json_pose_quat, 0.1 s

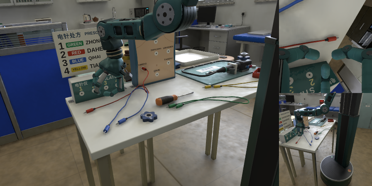R 464 -200 61, 51 20 -84, 78 31 55, 28, tips 0 -22 137, 19 11 136, -20 11 136. Base. Camera 231 481 348, 11 -92 -39, -99 -8 -7
{"arm": {"position": [0.464, -0.200, 0.061], "rotation": [0.160, 0.539, 0.793, 0.235], "gripper": 0.028, "thumb": [0.000, -0.022, 0.137], "index": [0.019, 0.011, 0.136], "middle": [-0.020, 0.011, 0.136]}, "base": [0.000, 0.000, 0.000]}

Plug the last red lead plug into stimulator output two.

{"arm": {"position": [0.483, -0.187, 0.055], "rotation": [0.144, 0.487, 0.826, 0.245], "index": [0.019, 0.011, 0.137], "middle": [-0.019, 0.011, 0.137]}}
